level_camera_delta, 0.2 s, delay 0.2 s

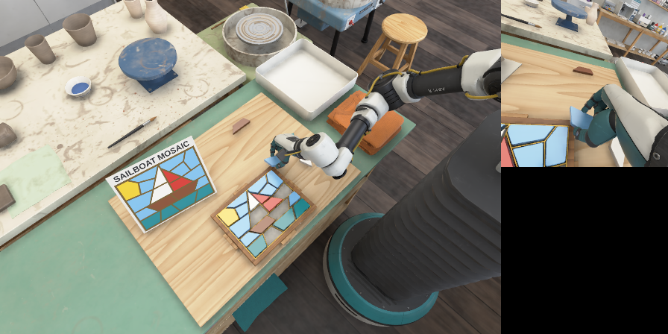R 70 854 507, -28 96 -8, -36 -3 93, 19, tips 15 22 124, 15 67 125, 7 45 63, -10 42 56, -22 41 51. Base. Camera 924, -1 87 49, 100 1 0

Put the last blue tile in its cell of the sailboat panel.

R525503413500445500485t501516496i502486497m500500500r500500500l501499500 B500500500
